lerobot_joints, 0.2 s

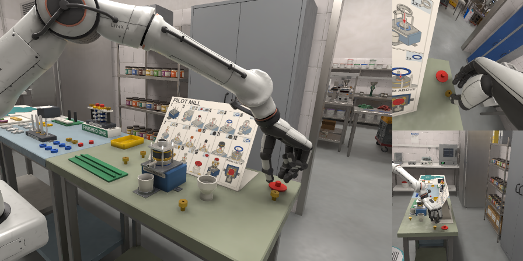R joints 41 39 75 -1 34 -20, 667 -485 84, 0 0 -100, 82 -58 0, 30, tips 21 41 176, 34 92 178, 9 93 178, -14 57 94, -30 55 85. Torso joints 514. Base. Camera 3 -631 371, 80 55 -25, 57 -82 5
{"j1.pos": 41.3, "j2.pos": 38.7, "j3.pos": 75.1, "j4.pos": -1.0, "j5.pos": 33.9, "j6.pos": -20.0, "grip.pos": 22, "thumb_x.pos": 21.1, "thumb_y.pos": 41.0, "thumb_z.pos": 176.3, "index_x.pos": 33.7, "index_y.pos": 92.2, "index_z.pos": 178.1, "middle_x.pos": 8.6, "middle_y.pos": 92.5, "middle_z.pos": 178.2, "ring_x.pos": -14.2, "ring_y.pos": 56.9, "ring_z.pos": 94.0, "little_x.pos": -30.0, "little_y.pos": 55.0, "little_z.pos": 84.8, "t1.pos": 513.9, "forward.pos": 0.0, "left.pos": 0.0, "turn_left.pos": 0.0}

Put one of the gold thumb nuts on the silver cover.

{"j1.pos": 41.1, "j2.pos": 38.7, "j3.pos": 75.9, "j4.pos": -0.9, "j5.pos": 32.5, "j6.pos": -19.5, "grip.pos": 22, "thumb_x.pos": 20.9, "thumb_y.pos": 40.6, "thumb_z.pos": 176.7, "index_x.pos": 33.6, "index_y.pos": 92.4, "index_z.pos": 178.1, "middle_x.pos": 8.6, "middle_y.pos": 92.6, "middle_z.pos": 178.3, "ring_x.pos": -14.1, "ring_y.pos": 56.7, "ring_z.pos": 93.6, "little_x.pos": -29.5, "little_y.pos": 55.0, "little_z.pos": 84.8, "t1.pos": 514.0, "forward.pos": 0.1, "left.pos": 0.0, "turn_left.pos": 0.0}
